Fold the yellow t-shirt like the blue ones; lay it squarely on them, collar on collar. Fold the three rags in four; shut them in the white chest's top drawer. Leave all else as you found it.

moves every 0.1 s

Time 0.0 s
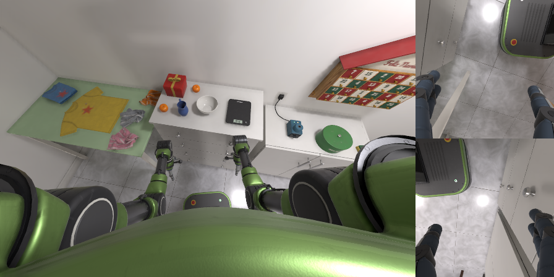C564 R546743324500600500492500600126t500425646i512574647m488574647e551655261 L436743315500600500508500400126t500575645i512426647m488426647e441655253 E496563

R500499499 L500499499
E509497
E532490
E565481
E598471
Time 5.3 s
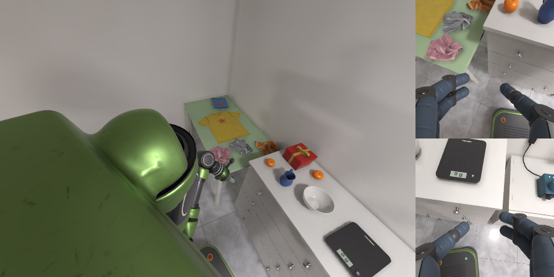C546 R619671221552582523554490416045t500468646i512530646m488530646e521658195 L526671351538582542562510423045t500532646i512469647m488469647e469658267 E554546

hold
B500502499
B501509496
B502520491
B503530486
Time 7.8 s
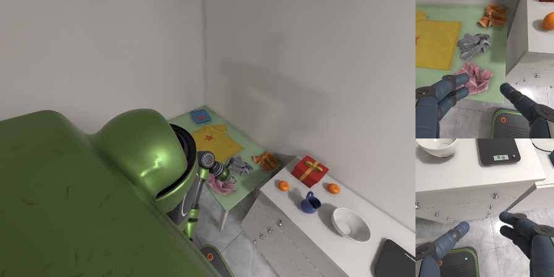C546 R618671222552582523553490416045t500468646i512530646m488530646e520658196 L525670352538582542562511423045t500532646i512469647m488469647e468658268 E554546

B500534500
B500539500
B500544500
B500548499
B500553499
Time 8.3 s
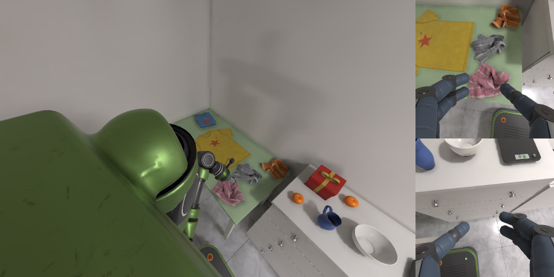C546 R618671221552582523553490416045t500468646i512530646m488530646e522658193 L525671351538582542562511423045t500532646i512469647m488469647e470658265 E554546

B500557500
B500560500
B500563500
B500566499
B500568499
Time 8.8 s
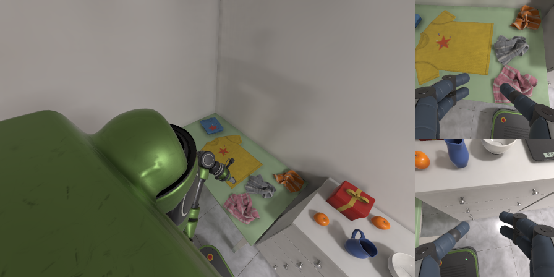C546 R619671221552582523553490416045t500468646i512530646m488530646e522658192 L526671351538582542562510423045t500532646i512469647m488469647e471658264 E554546

B500568500
B500568500
B500568500
B500567499
B500566500
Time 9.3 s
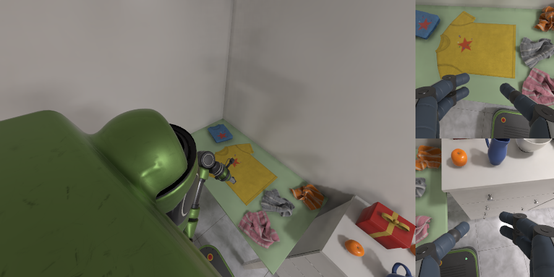C546 R619671221552582523553490416045t500468646i512530646m488530646e523658192 L526671351538582542562510422045t500532646i512469647m488469647e471658263 E554546

B500563500
B500560500
B500557499
B500553499
B500548500
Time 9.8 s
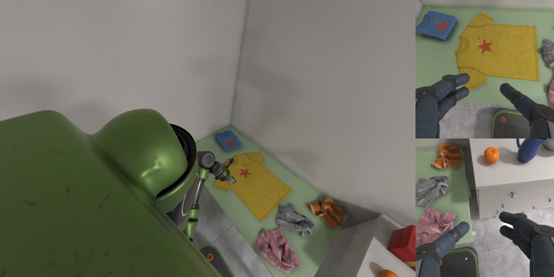C546 R619671221552582523553489416045t500468646i512530646m488530646e522658192 L526671351538582542562510422045t500532646i512469647m488469647e471658264 E554546

B500543500
B500537500
B500531500
B500526500
B500520499
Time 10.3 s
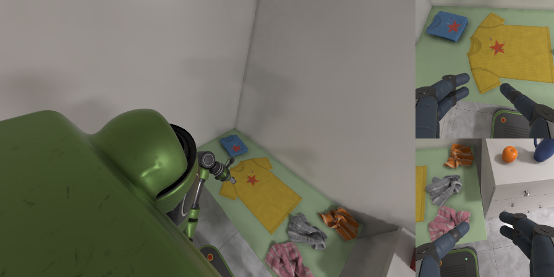C546 R619671221552582523553490416045t500468646i512530646m488530646e521658194 L526671351538582542562510422045t500532646i512469647m488469647e470658265 E554546

B500513500
hold
B502504500
B507509499
B513517500
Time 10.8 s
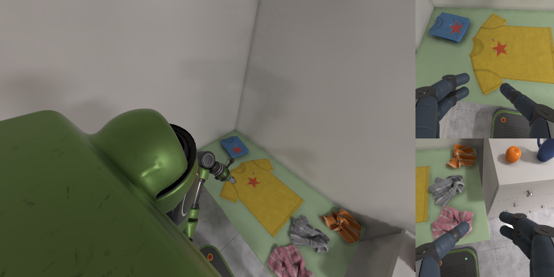C546 R619671222552582523553490416045t500468646i512530646m488530646e520658197 L526670352538582542562511423045t500532646i512469647m488469647e469658268 E554546

B518525500
B523533500
B528540500
B532545500
B535550499
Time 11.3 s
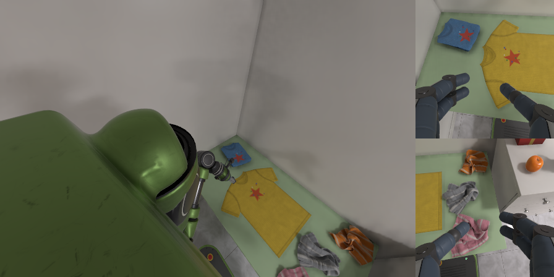C546 R619671222552582523553490416045t500468646i512530646m488530646e520658195 L526671351538582542562510423045t500532646i512469647m488469647e470658267 E554546

B537553499
B539554500
B540555500
B540555499
B538554499
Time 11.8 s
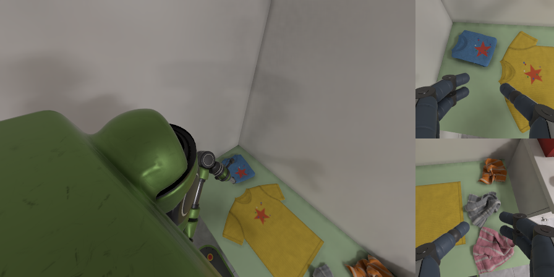C546 R619671221552582523553490416045t500468646i512530646m488530646e520658191 L526671351538582542562510422045t500532646i512469647m488469647e469658263 E554546

B536551500
B533547500
B530541500
B525535500
B520529500
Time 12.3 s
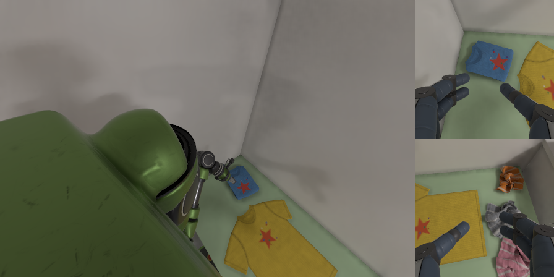C546 R619671220552582523553489416045t500468646i512530646m488530646e520658194 L526671350538582542562510422045t500532646i512469647m488469647e469658265 E554546

B515522500
B510513500
B504505500
hold
hold
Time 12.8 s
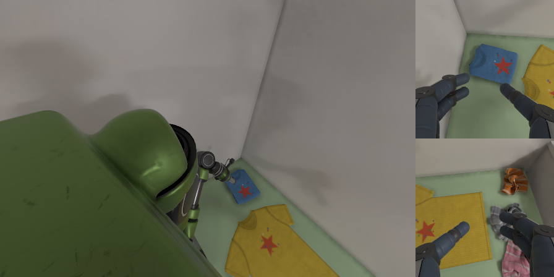C546 R619671221552582523553490416045t500468646i512530646m488530646e520658195 L525671351538582542562510422045t500532646i512469647m488469647e469658266 E554546

E492503
E470510
E438521
E404533
E378542
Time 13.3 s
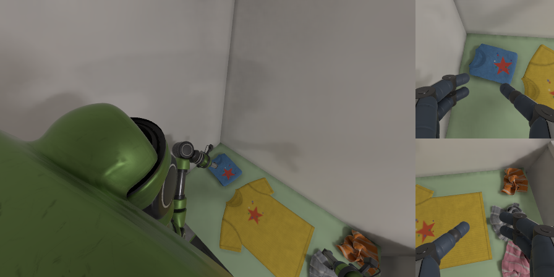C552 R617669256544582536574490434045t500468646i512530646m488530646e530657204 L492669355525582551581510443045t500532646i512469647m488469647e461657258 E538551

E365546
E367545
E384539
E414529
hold
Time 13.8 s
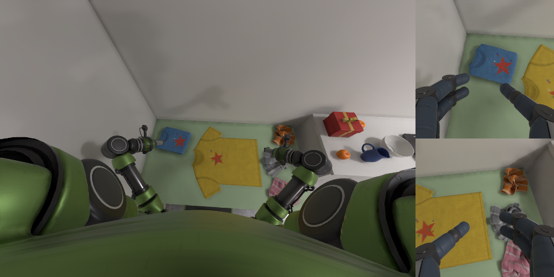C564 R581666325514582555599490490045t500468646i512530646m488530646e541654232 L422666333491582556599510501045t500532646i512469647m488469647e453654236 E503563

hold
hold
hold
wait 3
R500500499 L500500499
R500504499e500504500 L500504499e500504500
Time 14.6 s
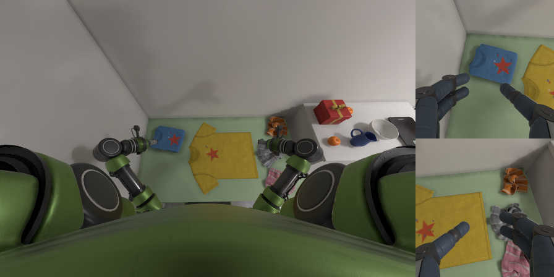C564 R577666330512582556599490494045t500468646i512530646m488530646e541653234 L417666329488582556599510506045t500532646i512469647m488469647e453653234 E500564

R500510499e500510500 L500510499e500510500
R500517499e500518500 L500517499e500518501
R500523499e500523500 L500523499e500523500
R500528499e499525499 L500528499e501525499
R500530499e499525498 L500530499e501525498
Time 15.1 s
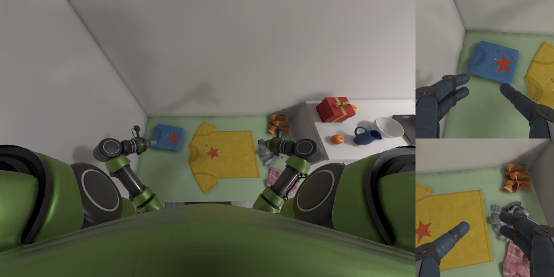C564 R577667329512582556599490494045t500468646i512530646m488530646e541653234 L417667329488582555599510506045t500532646i512469647m488469647e453653234 E500564

R500528499e499525499 L500528499e501525499
R500526499e500525499 L500526499e500525500
R500525499e500525500 L500525499e500525500
R500525499e500525500 L500525499e500525500
R500525499e500525500 L500525499e500525500
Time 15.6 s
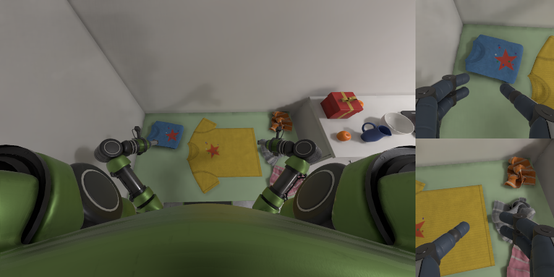C564 R577668329512582556599490494045t500468646i512530646m488530646e540653234 L417668329488582556599510506045t500532646i512469647m488469647e454653234 E500564

R500525499e500525500 L500525500e500525500
R500524499e500525500 L500524500e500525501
R500523499e500525500 L500523499e499525501
R499523499e500525500 L500524499e500525500
R500523500e501525500 L500524499e500525500
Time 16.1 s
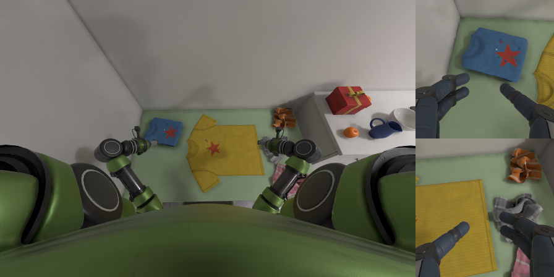C564 R577668329512582556599490494045t500468646i512530646m488530646e540653234 L417668329488582556599510506045t500532646i512469647m488469647e454653234 E500564

R500524500e500525500 L500524499e500525500
R500524500e500525500 L500523499e500525501
R500521499e501525501 L500520499e499525502
R500515499e502523502 L500515499e498523503
hold
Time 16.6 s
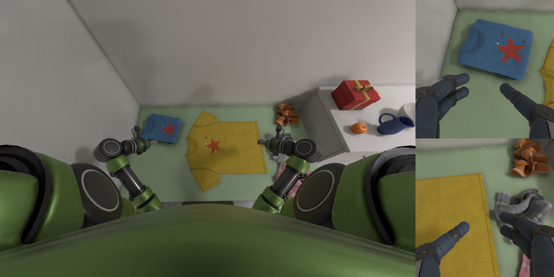C564 R577667329512582556599490494045t500468646i512530646m488530646e541654234 L417667329488582555599510506045t500532646i512469647m488469647e453654234 E500564

hold
hold
R500501499
hold
hold
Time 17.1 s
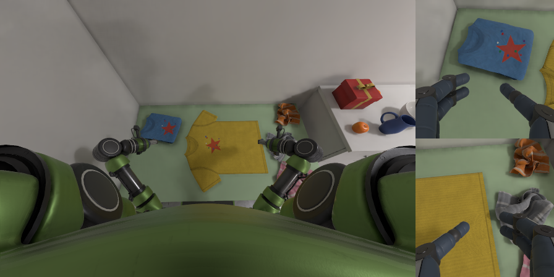C564 R577666330512582556599490494045t500468646i512530646m488530646e541653234 L417666329488582556599510506045t500532646i512469647m488469647e453653234 E500564

R494501501499500501500 L501503505499500499500
R487502504497500501500 L502505510498500499500
R477504507495499502500 L504509518496501498500
R469506508494499503500 L506512524495501497500
R461507508492499504500 L509514530493501496500
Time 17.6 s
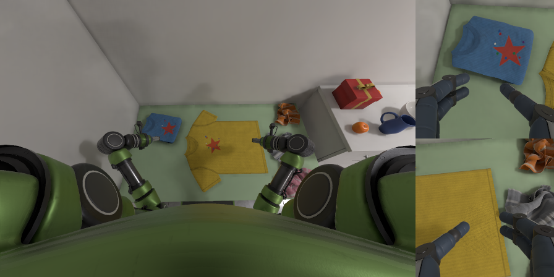C564 R568668332509586550600492495045t500468646i512530646m488530646e543654234 L419669336491585551600508504045t500532646i512469647m488469647e449654239 E500564

R456508508491499505500 L512516533492501495500
R453509505490499505500 L515515534492501495500
R452510502491499504500 L517515533492501496500
R452510498491499503500 L519514532492501497500
R452509496491499503500 L522513532492501497500
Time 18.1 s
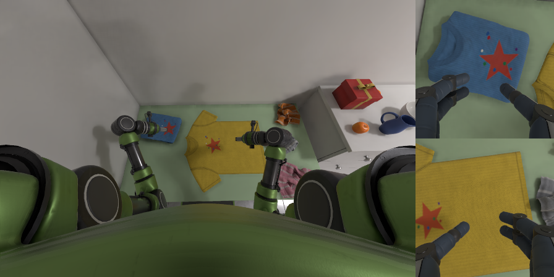C564 R547672333504593537600497497045t500468646i512530646m488530646e549654234 L426677351497592539600502502045t500532646i512469647m488469647e441655252 E500564

R452509493491498503500 L524512531492501497500
R452509492492498503500 L526512530492501497500
R453511490492498502500 L528511528492501498500
R453511488492499502500 L529511526493501498500
R454511485493499502500 L531510525493501499500
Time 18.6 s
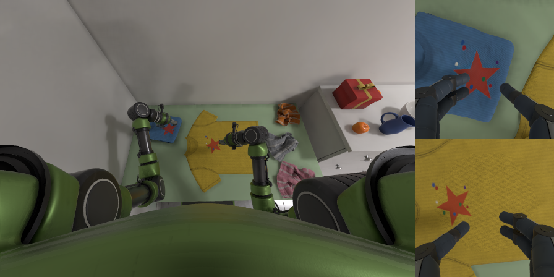C565 R525677329501597524600499499045t500468646i512530646m488530646e554654235 L438682364501596527600499501045t500532646i512469647m488469647e438654266 E500564

R455512482493499502500 L532510524493501499500
R456512479493499501500 L534510523493501499500
R457513477493498501500 L535510520493501499500
R458513476493498501500 L536509518493501499500
R460513474493498501500 L536508516493501500500
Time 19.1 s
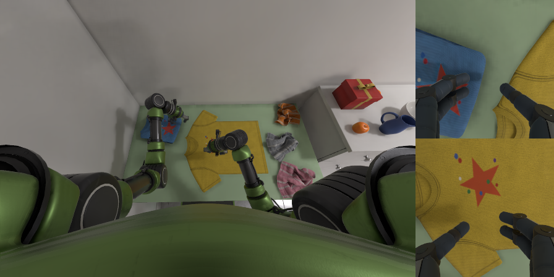C565 R508682320500599515600500501045t500468646i512530646m488530646e558654237 L452687373502599517600498500045t500532646i512469647m488469647e440650279 E500564

R461513473494499501500 L537508514493501500500
R463513471494499500500 L538507513494501501500
R464513469494498500500 L539507512494501501500
R465513467494498500500 L539506511494500501500
R469512468495498501500 L536506508494500501500
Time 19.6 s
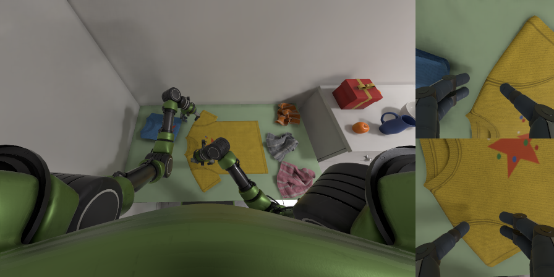C565 R489689306501600504600499504045t500468646i512530646m488530646e560654239 L471691379500600505600500499045t500532646i512469647m488469647e445646290 E500564

R473511471496499501500 L533504506495500500500
R480508476497499501500 L526503504496501500500
R485506482497500500500 L520502502
R492503489498500500500 L511501501
hold
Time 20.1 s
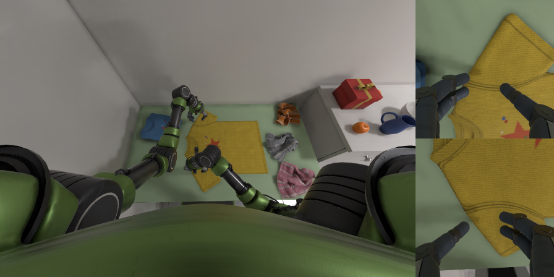C565 R482692297500600500600500505045t500468646i512530646m488530646e561654241 L480692381500600500600500498045t500532646i512469647m488469647e449642296 E500564

L501499499500500500500
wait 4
L499499499
hold
L499498499
hold
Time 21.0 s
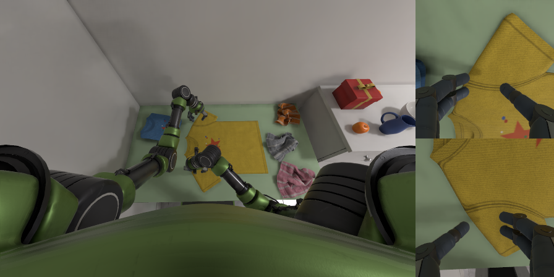C565 R482692297500600500600500505045t500468646i512530646m488530646e561654241 L480692381500600500600500498045t500532646i512469647m488469647e449642296 E500564

hold
hold
R501504499 L501504500
R501508499 L502508500
R502512499 L502512499
R502512499 L502512499
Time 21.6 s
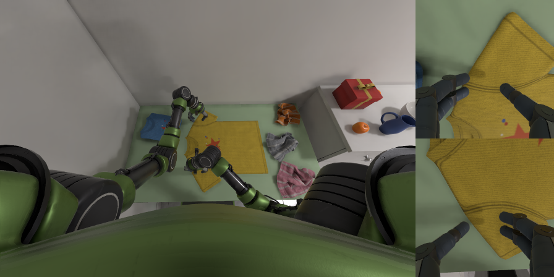C565 R482695297500600500600500505045t500468646i512530646m488530646e562654240 L481695381500600500600500498045t500532646i512469647m488469647e450642296 E500564

R502512499 L502512499
R502512499 L502511499
L501508499
hold
R500501499
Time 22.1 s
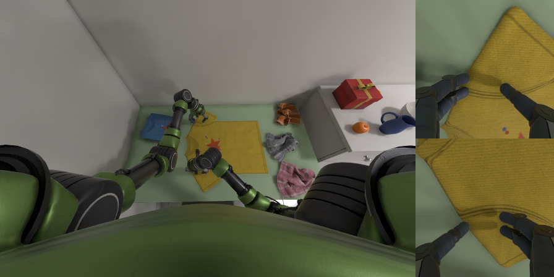C565 R483699297500600500600500505045t500468646i512530646m488530646e563654239 L481699381500600500600500498045t500532646i512469647m488469647e450642296 E500564

L500499499
R500500499
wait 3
R499499499
hold
hold
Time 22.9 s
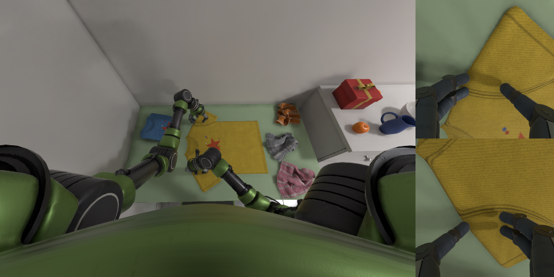C565 R482699297500600500600500505045t500468646i512530646m488530646e563654239 L481699381500600500600500498045t500532646i512469647m488469647e450642296 E500564

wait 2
R500501499 L500500499
R500502499 L500501499
R500503499 L500502499
R500503499
R500503499 L500501499
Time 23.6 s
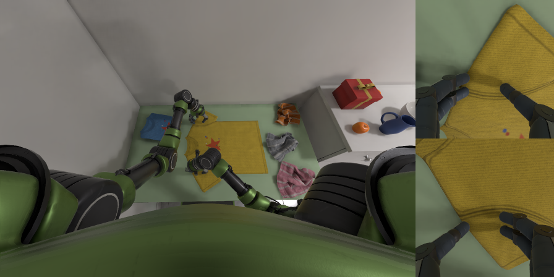C565 R482700297500600500600500505045t500468646i512530646m488530646e563654239 L481700381500600500600500498045t500532646i512469647m488469647e450642296 E500564

R500503499
R500503499 L500501499
R500503500 L500501500
L500501500
hold
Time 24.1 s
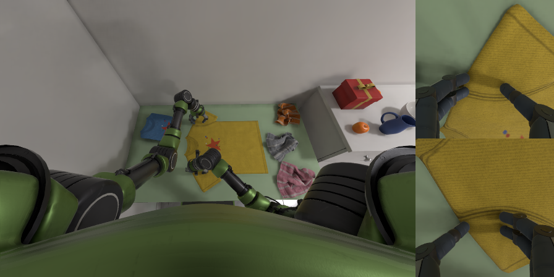C565 R482701297500600500600500505045t500468646i512530646m488530646e563654239 L481701381500600500600500498045t500532646i512469647m488469647e450642296 E500564

L500500499
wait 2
R500500499
R500501499 L500501499
R500502499 L500502499
R500503499 L500503499
R500504499 L500503499
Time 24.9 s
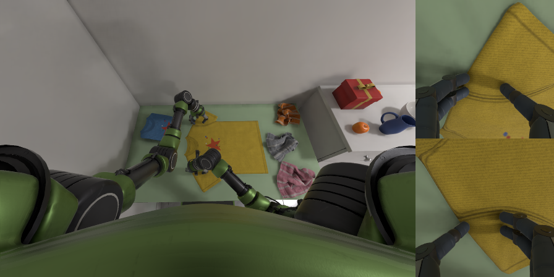C565 R482702297500600500600500505045t500468646i512530646m488530646e563654239 L481702381500600500600500498045t500532646i512469647m488469646e450642296 E500564

L500503499
Ri500501501m500501501 L500503499
R501502499 L500502499
hold
R501503499 Lm500501500
hold
L500502499
R500502499 Lm500501501
Ri500502501 Lt500501500
hold
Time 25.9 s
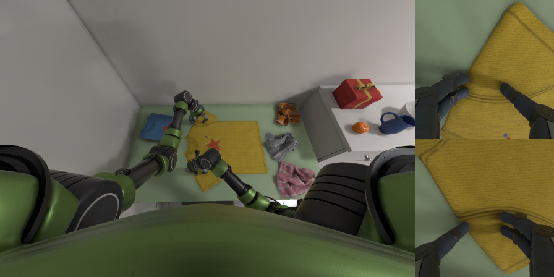C564 R482702298500600500600500505045t500468646i512530647m488530647e563654240 L481702382500600500600500498045t500532645i512469646m488470647e450642297 E500564

R501503499
hold
R501502499m500501500
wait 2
Rt500505500i500495500m500496500 Lt500496500i500505500m500505500
Rm500495500
Rt500505500i500495500 Lt500495500i500505500m500505500
R500503499t500505500i500495500m500495500 Lt500495500i500505500m500505500
